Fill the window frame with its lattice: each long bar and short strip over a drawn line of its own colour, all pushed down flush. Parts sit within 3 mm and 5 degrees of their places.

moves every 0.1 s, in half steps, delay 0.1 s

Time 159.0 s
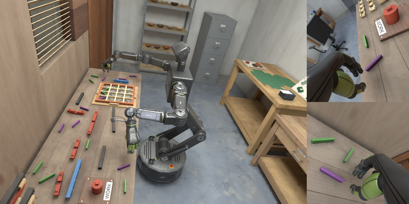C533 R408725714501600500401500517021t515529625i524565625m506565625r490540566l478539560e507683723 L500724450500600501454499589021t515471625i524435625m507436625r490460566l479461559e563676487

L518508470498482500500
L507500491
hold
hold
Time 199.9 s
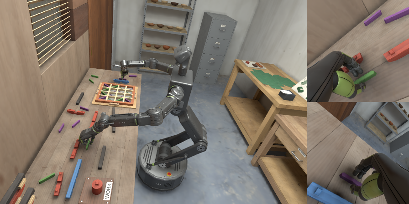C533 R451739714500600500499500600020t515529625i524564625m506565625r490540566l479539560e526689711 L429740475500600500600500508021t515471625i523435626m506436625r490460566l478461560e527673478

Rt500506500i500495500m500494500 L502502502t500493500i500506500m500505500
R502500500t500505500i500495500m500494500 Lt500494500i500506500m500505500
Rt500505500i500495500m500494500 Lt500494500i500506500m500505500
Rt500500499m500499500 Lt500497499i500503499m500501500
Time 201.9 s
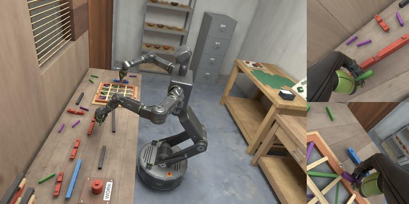C533 R455723666506600503456499590006t515536624i524557626m506557626r490542558l478541552e514668697 L444723520500600500600500508006t515463625i524443626m506442625r490459558l478459553e529666477

R512498377502468496500e466472428 L540496618
R512500383502468496500e468484425 L537496604500502500500
R511508393500470498500e473500431 L528496577
R510518411500476498500 L518496549
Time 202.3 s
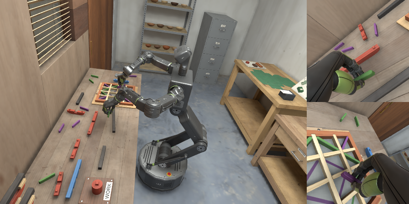C533 R457724637507599507434499575006t515536624i524557626m506557626r490542557l478541552e507665681 L452722545500600500600500507006t515463625i524443626m506442625r490459558l478459553e519661484

R507532440500484498500 L509498522
R504532464500490500500
R503516486
L502496502
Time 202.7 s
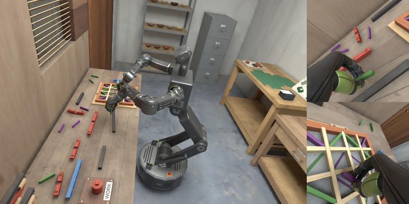C533 R458730628507599509428499569006t515536624i524557626m506557626r490542557l478541552e505668675 L452723547500600500600500507006t515463625i524443626m506442625r490459558l478459553e518660485

hold
hold
hold
R502500502504498500500
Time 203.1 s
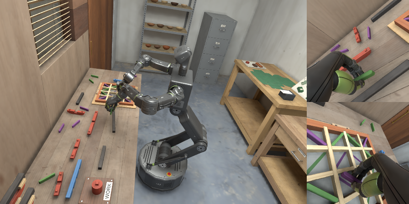C533 R458730628507599508428499569006t515536624i524557626m506557626r490542557l478541552e505668675 L453722547500600500600500507006t515463625i524443626m506442625r490459558l478459553e518660485

R504502500508498500500
R504506500
R502510500
R498510498
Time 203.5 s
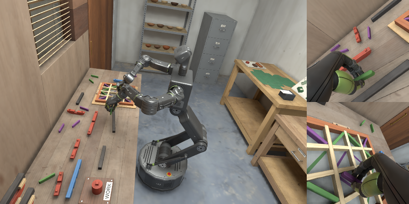C533 R458732628507599512427497568006t515536624i524557626m506557626r490542557l478541552e504669673 L452723547500600500600500507006t515463625i524443626m506442625r490459558l478459553e518660485

R496506496
R500506498 Lt502491497r499499499l500500499
R504508500
R504512504496500504500
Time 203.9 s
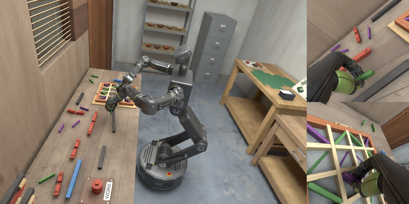C533 R458734627507599512427497569006t515536624i524557626m506557626r490542557l478541552e504670672 L453722547500600500600500507006t515463625i524443626m506442625r490458557l478459552e518660485

R504514506492500506500
R506518506490500508500
R506518506489500511500
R506512504
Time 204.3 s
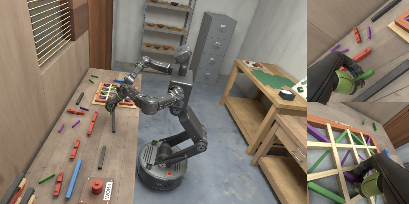C533 R458737628500600505427497569006t515536624i524557626m506557625r490542557l478541552e505672677 L453722547500600500600500507006t515463625i524443626m506442625r489458557l478459552e518660485

hold
hold
Ri499495498r500501500
R504500502t500505499i499496499m500497499
R504498502t500502500i500499500m500499500r500500499
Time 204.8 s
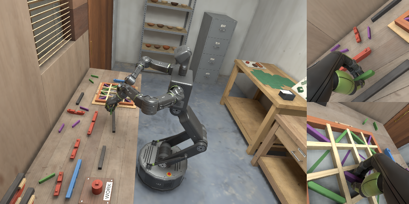C533 R458737628500600505427497569006t515536625i524557626m506557625r490542558l478541552e505673677 L452723547500600500600500507006t515463625i524443626m506442625r489458557l478459552e518660485

R504496502t500499500i500501500m500501500r500499500
R502496502502500496500t500497500i500503500m500503500
R502494500504500494500t500496500i500504500m500504500
R500492500506500492500m500503500
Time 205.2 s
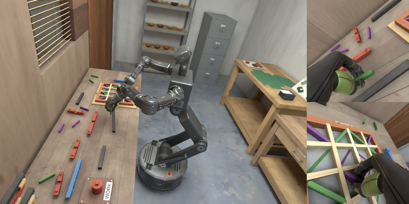C533 R458737628503600506427498569012t515533625i524560626m506560626r490541558l478541552e505672676 L452723547500600500600500507006t515463625i524443626m506442625r489458557l478459552e518660485

R500492500506500492500r500500502l500499502
R500492502506500492500r500498503l501498503
R500492502504500494500t500507499i500493499m500494499r500499508l501499507e497490486
R502494502502500496500
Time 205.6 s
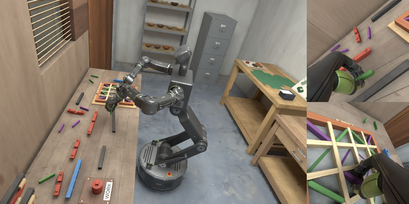C533 R458736628509599510427500569012t515533625i524560626m506561626r490540562l479539556e504671674 L452723547500600500600500507006t515463625i524443626m506442625r489458557l478459552e518660485

R502494502t500506500i499493500m500494500
Rt500501499i499498499m500499499l500500501
Rt501506497i499497498m500498498r500500499l500500499
Rt501509497i499497498m500498498r500500497l500500497
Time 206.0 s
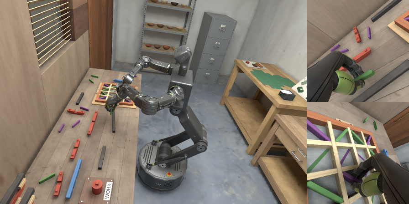C533 R458735628510599510427500569007t515535625i524557626m506557625r490540566l479539560e504670673 L452722547500600500600500507006t515463625i524443626m506442625r489458557l478459552e518660485

Rt501508498
R502498502500500502500r500500497l501500497
R504494502496500504500i499496499m499497499r500500497
R506492504490500508500l501501498
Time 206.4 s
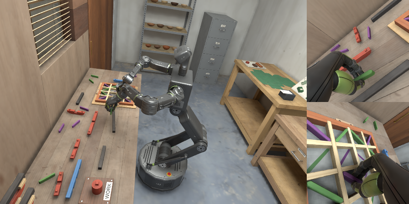C533 R458735628509599510427500569006t515536624i524557625m507558625r490540562l479539556e504670674 L452722547500600500600500507006t515463625i524443626m506442625r489458557l478459552e518660485

R506490506489500511500r500500497l500500498
R504490506489498511500
R502490504491498510500r500501498l500501498
R500492500492500508500
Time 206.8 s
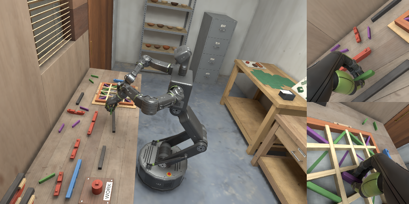C533 R458733628500600501427500568006t515536624i524557626m506558625r490540559l479540554e506670680 L453722547500600500600500507006t515463625i524443626m506442625r489458557l478459552e518660485

R498496496494500504500
R498500494t500507498r500501499l500501499
R500504498
R502508500
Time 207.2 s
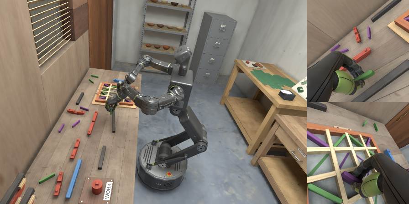C533 R457733627499600499427500568006t514536624i524557626m506557625r490541558l478541552e506671680 L453722547500600500600500507006t515463625i524443626m506442625r489458557l478459552e518660485

R504512504496500504500
R506514506492500506500
R506518506490500508500
R506518506491500510500
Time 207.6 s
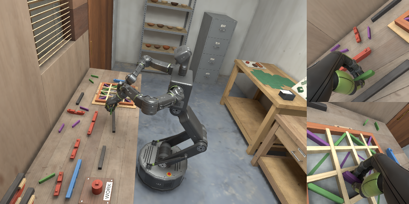C533 R458736628495600495427500568006t514536624i524557626m506558625r490542558l478542552e507673683 L452723547500600500600500507006t515463625i524443626m506442625r489458557l478459552e518660485

R506512504492500506500
hold
hold
hold
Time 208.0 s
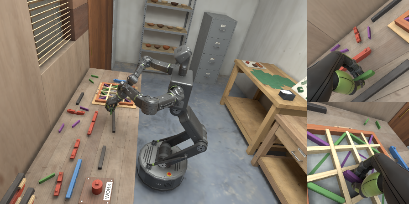C533 R458737628491599491427500568006t514536624i524558626m506557625r490542558l478542552e508674685 L453722547500600500600500507006t515463625i524443626m506442625r489458557l478459552e518660485

R504500502t501505499i500497499m500498500
R504498502t500502500i500499500m500499500
R502496502t500499500i500501500m500501500
R502490502500500502500t500497500i499503500m500503500
R504486504498502502500t501503499i500497499m500499499r500499508l501497507
R504486504498502502500t501507499i500495499m500496499r500499507l501498506e502486504
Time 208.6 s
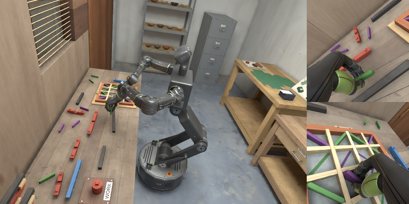C533 R458736628491599491427500568010t514534624i523560626m506559625r490542558l478541552e508674686 L452723547500600500600500507006t515463625i524443626m506442625r489458557l478459552e518660485

R502490502t501507499i500494499r500500503l500499503e500488498
Rt501507498i499496499r500500497l500501498
hold
Rr500500497l500501498
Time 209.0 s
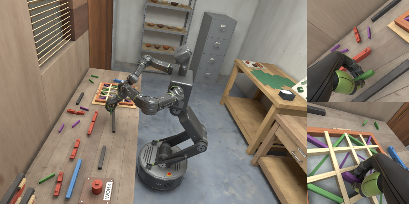C533 R458735628490599490427500569006t515536625i524557626m506558625r490541562l479540556e508672686 L453722547500600500600500507006t515463625i524443626m506442625r489458557l478459552e518660485

Rl500501498
Rt501507498r499501498
R500494500504500496500
R500492498508502492500l500500499
